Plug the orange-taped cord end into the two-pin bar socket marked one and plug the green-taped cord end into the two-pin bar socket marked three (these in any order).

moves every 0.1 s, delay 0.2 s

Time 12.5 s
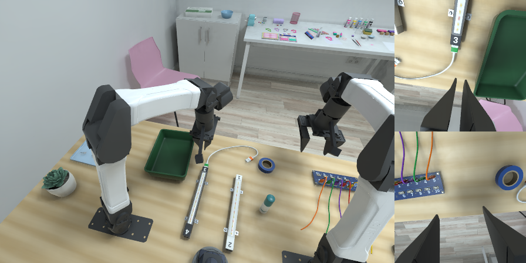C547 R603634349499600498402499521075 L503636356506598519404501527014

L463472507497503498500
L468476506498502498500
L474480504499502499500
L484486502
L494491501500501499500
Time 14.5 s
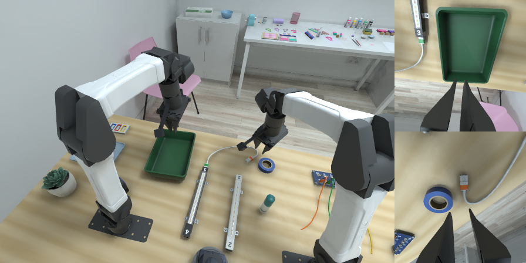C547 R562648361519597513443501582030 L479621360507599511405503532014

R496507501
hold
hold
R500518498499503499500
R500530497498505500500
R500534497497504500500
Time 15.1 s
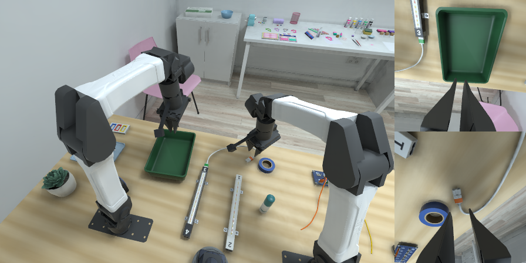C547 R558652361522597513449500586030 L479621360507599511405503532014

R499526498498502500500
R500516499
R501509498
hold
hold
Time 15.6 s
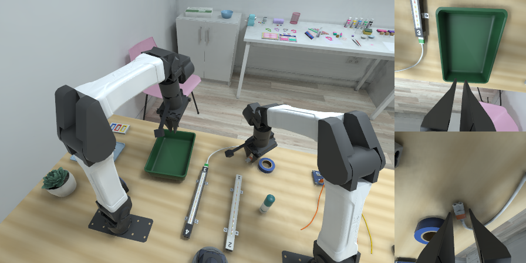C547 R558662361522597510454501589030 L479621360507599511405503532014

R500507498499501500470
hold
hold
hold
hold
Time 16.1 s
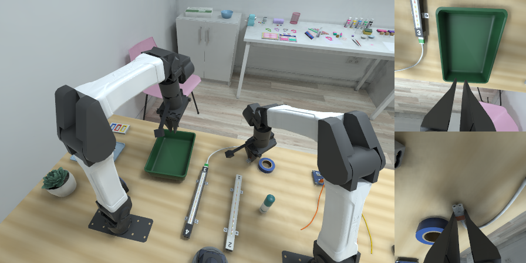C547 R558662360523597510453502589015 L479621361507599511405503532014

hold
R494492496501490500500
R488479491502480500500
R483477488503472500500
R479482488504468500500
R478490488504466500500
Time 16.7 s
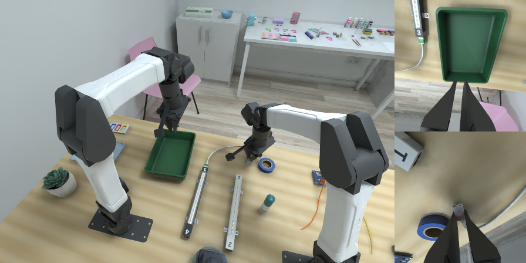C547 R556658358521597513439502579015 L479621361507599511405503532014

R478494487504466500500
R480497485503469500500
R482500485503474501500
R486503486502483501500
R491504488502492501500
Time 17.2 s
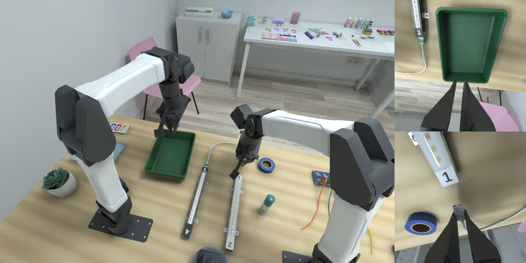C547 R547656352511596526407500538015 L479621361507599511405503532014

R495502492
hold
R497497499501499501500
hold
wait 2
R499502499498503501500
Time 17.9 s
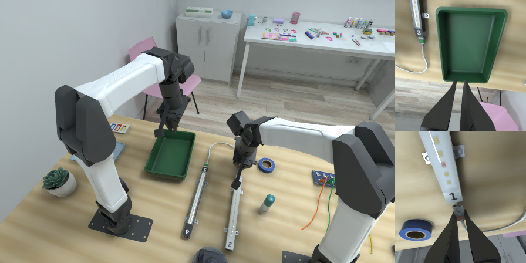C547 R544658347508596528404500528015 L479621361507599511405503532014

R500506498496505500500
R497506492495504500500
R495503487496501501500
R495503483495499501500
R495504480494498501500
R495504480
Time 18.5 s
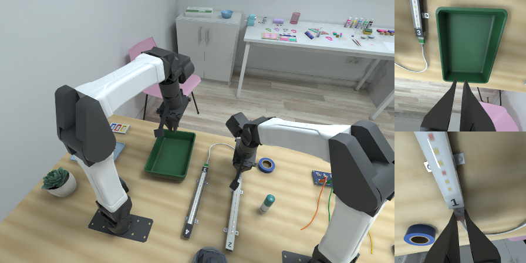C547 R544659345509597523405501532015 L479621361507599511405503532014

R494505481
R498506478493498500500
R501507474490498499500
R499506466487498500500
R496505459484497501500
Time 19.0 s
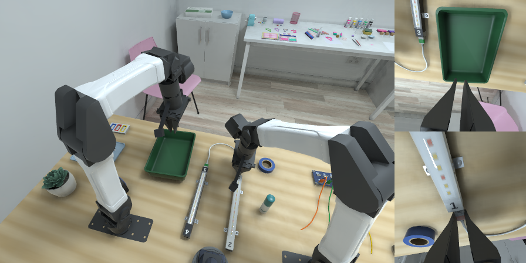C547 R544660345509596525405501532015 L479621361507599511405503532014

R495504458
R495504458
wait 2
R500504468486497500500
R504503476488497499500
R506503477
R507504475488498499500
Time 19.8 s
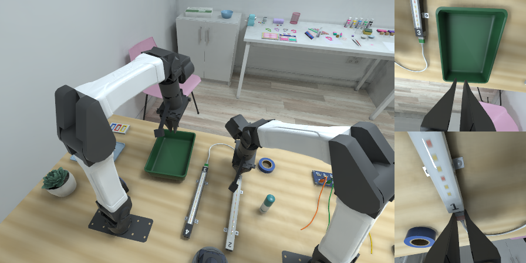C547 R544660344510596524405502532015 L479621361507599511405503532014

R506502477490499499500
R505501475
R502502467487498500500
R498502458484498501500
R497503457484498501500
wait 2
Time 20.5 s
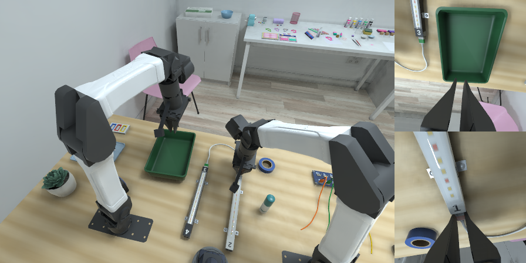C547 R544660343509597523405502532015 L479621361507599511405503532014

R498503439476496501500
R498502419467495501500
R497501401460494500500
R497498383453494500500
R497495369447494500500
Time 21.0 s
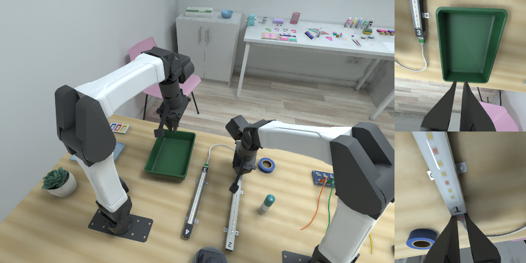C547 R544661342510597522405502532015 L479621361507599511405503532014

R498493361442494501500
R498492359441494501500
R497492359
hold
hold
